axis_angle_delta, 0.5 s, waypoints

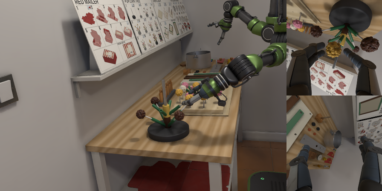R 458 -506 308, 68 -52 -52, 41 -31 86, 126, tips 0 -75 146, 12 74 147, -12 74 147. L 436 482 162, 80 -37 -47, 30 93 -22, 47, tips 0 33 146, 12 -31 146, -12 -32 146. Base. Camera 191 1496 507, 38 -88 -29, -92 -36 -12

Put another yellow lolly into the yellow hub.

right position: 0.0 0.0 0.0; index: 0.0 0.0 0.0; middle: 0.0 0.0 0.0
left position: 2.4 -5.4 3.5; rotation: 0.17 0.80 -0.58 7.6; gripper: 5.2; thumb: 0.0 0.2 0.0; index: 0.0 -0.3 0.0; middle: 0.0 -0.2 0.0
base: 0.0 0.0 0.0
